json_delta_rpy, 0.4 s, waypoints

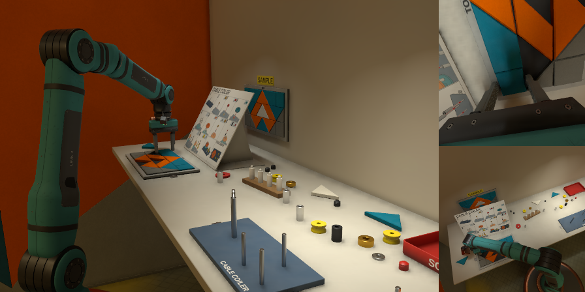R 651 325 24, 0 0 -100, -94 33 0, 58. Camera -245 -1051 389, 64 74 -22, 75 -66 -3

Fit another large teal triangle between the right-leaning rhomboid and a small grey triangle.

{"arm": {"position": {"x": 0.6, "y": 1.2, "z": 19.1}}}
